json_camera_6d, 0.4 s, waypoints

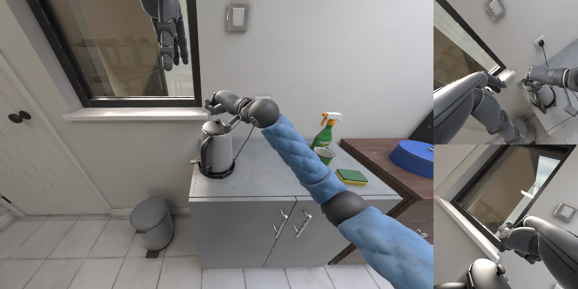R -8 -116 533, -36 26 90, -37 -92 12, 0, tips 44 82 84, 24 50 122, 6 40 65, -13 37 59. L -89 -178 305, 0 83 56, 2 56 -83, 96, tips 17 13 122, 29 -106 123, 6 -107 125, -18 -107 121. Camera 496, 0 -83 -56
{"right": {"position": [-0.008, -0.116, 0.533], "rotation": [-0.857, 0.289, -0.427, -0.371, -0.921, 0.122], "gripper": 0.000, "thumb": [0.044, 0.082, 0.084], "index": [0.024, 0.050, 0.122], "middle": [0.006, 0.040, 0.065], "ring": [-0.013, 0.037, 0.059]}, "left": {"position": [-0.089, -0.178, 0.305], "rotation": [1.000, -0.008, 0.013, 0.015, 0.561, -0.828], "gripper": 0.096, "thumb": [0.017, 0.013, 0.122], "index": [0.029, -0.106, 0.123], "middle": [0.006, -0.107, 0.125], "ring": [-0.018, -0.107, 0.121]}}

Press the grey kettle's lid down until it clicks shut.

{"right": {"position": [0.010, -0.120, 0.581], "rotation": [-0.858, 0.289, -0.426, -0.369, -0.922, 0.119], "gripper": 0.000, "thumb": [0.045, 0.082, 0.084], "index": [0.024, 0.050, 0.122], "middle": [0.006, 0.040, 0.065], "ring": [-0.013, 0.037, 0.059]}, "left": {"position": [-0.089, -0.178, 0.305], "rotation": [1.000, -0.008, 0.013, 0.015, 0.562, -0.827], "gripper": 0.096, "thumb": [0.017, 0.013, 0.122], "index": [0.029, -0.106, 0.123], "middle": [0.006, -0.107, 0.125], "ring": [-0.018, -0.107, 0.121]}}
